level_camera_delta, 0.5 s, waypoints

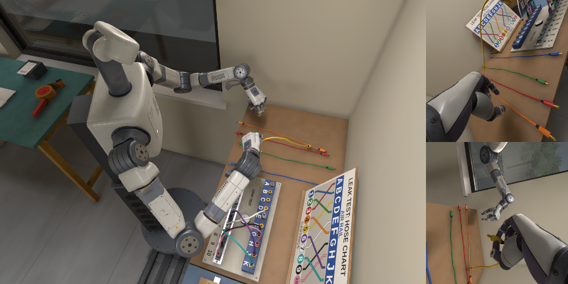R 109 966 675, 53 72 44, -35 -29 89, 0, tips 18 36 106, 18 57 108, 6 45 62, -10 42 56, -22 41 51. L 130 1087 955, 9 99 -10, -56 13 82, 16, tips 14 -25 125, 15 -69 125, 7 -44 75, -10 -40 66, -21 -39 59. Base. Camera 1203, -7 81 58, 100 8 0

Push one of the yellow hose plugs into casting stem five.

R487475479502472465499t503524482i506474480m500499501r500500500l501500501 L569500471500491509501t500500500i500500500r500500500l500500500
